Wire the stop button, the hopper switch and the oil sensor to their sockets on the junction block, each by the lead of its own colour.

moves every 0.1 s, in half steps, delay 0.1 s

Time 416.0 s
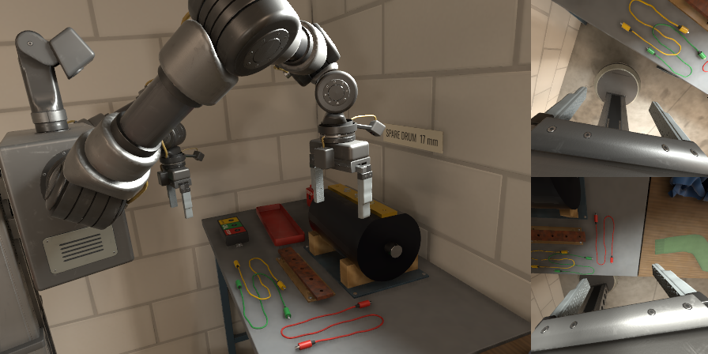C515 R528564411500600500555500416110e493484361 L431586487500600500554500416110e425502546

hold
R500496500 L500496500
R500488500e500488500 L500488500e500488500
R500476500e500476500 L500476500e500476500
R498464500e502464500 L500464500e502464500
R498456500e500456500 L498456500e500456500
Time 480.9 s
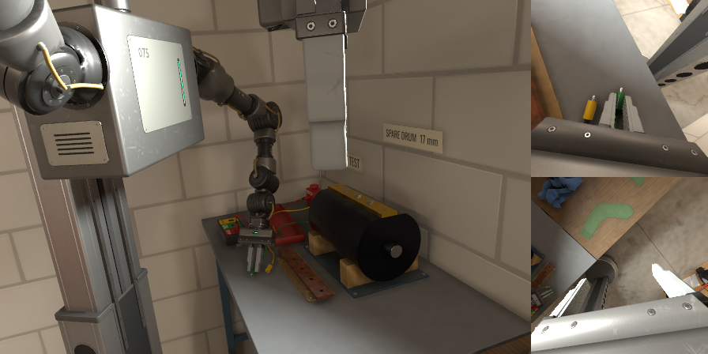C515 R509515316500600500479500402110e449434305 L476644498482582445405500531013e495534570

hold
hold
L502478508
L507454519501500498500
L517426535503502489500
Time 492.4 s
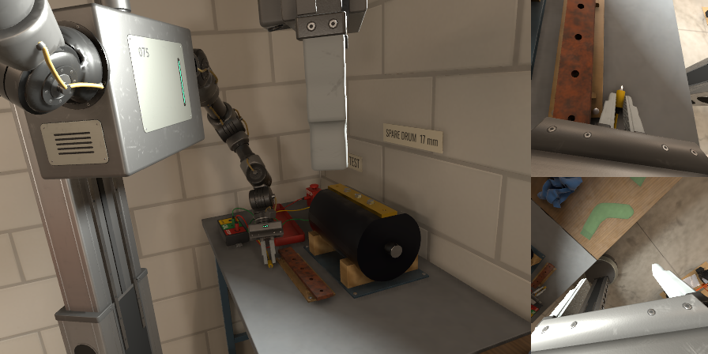C515 R509515316500600500479500402110e449434305 L489644508505582443400500490014e461540582

hold
hold
L502478508
L506454515
L511424528505502495500
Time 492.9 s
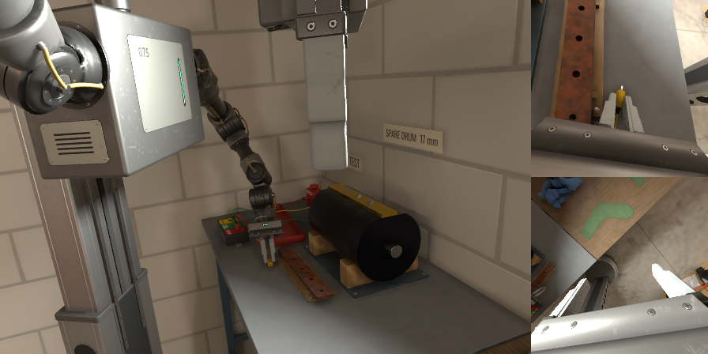C515 R509515316500600500479500402110e449434305 L489641509505582443400500490014e461539582

L514404538507506488500
L516388556515510478500
L517388566520512472500
L514394581528518464500
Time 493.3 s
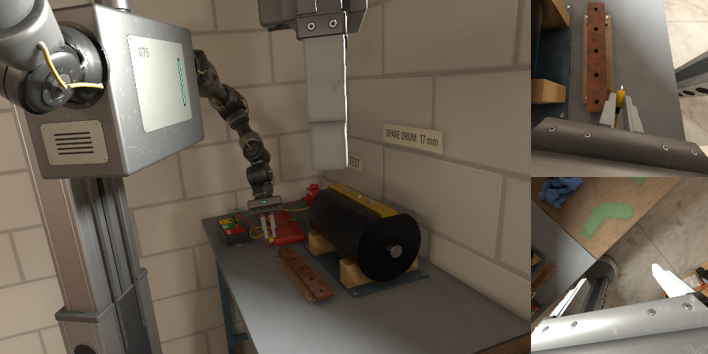C515 R509515316500600500479500402110e449434305 L492622517511585449401510495014e463521590

L511402592537522458500
L504416604546526453500
L496428614554528451500
L487446621561530454500
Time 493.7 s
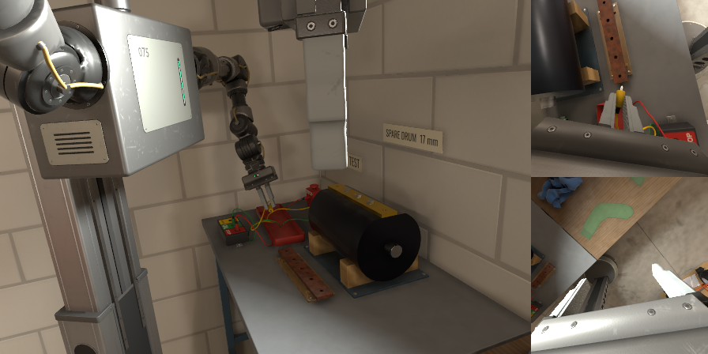C515 R509515316500600500479500402110e449434305 L494604535530590469408536516014e469492594

L478458627565530457500
L466474628568530460500
L460486621568528466500
L464496587552518479500
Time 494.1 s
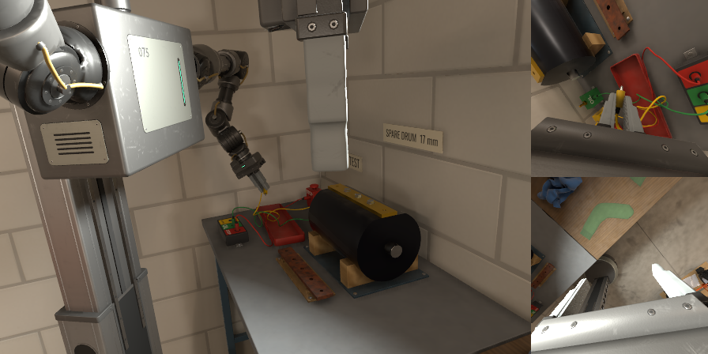C515 R509515316500600500479500402110e449434305 L489596559551586499427544551014e470486594

L475502550532510488500
L485504524517504494500
L490504517514504497500
L489504515514502497500
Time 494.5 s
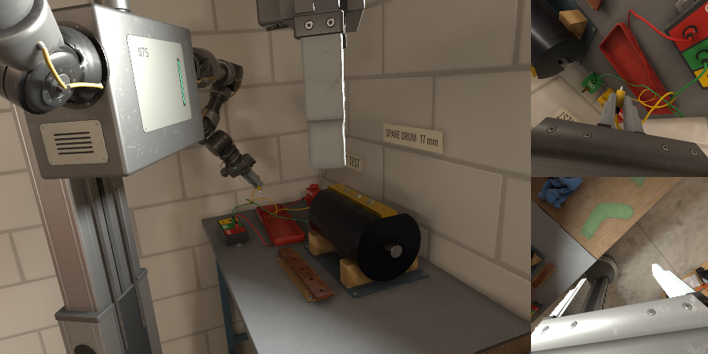C515 R509515316500600500479500402110e449434305 L484596569558580512434538565014e464495596

L487504516512504497500
L485504516512504497500
L488504517512504497500
L488504517512502497500
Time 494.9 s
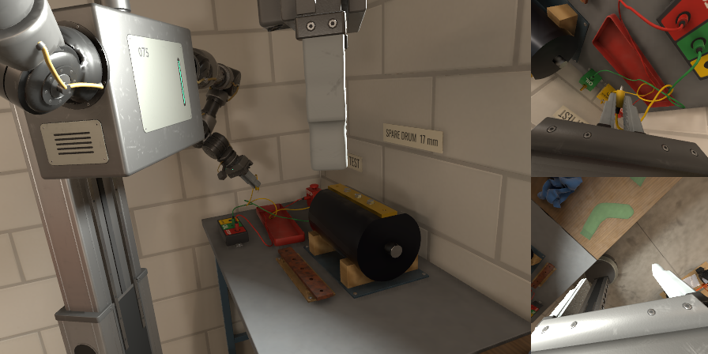C515 R509515316500600500479500402110e449434305 L482597572560578517436534569014e461499596

L491504513512504497500
L489506507511504495500e472522503
L488506509511504495500e456514505
L476508527517504496500e435514504
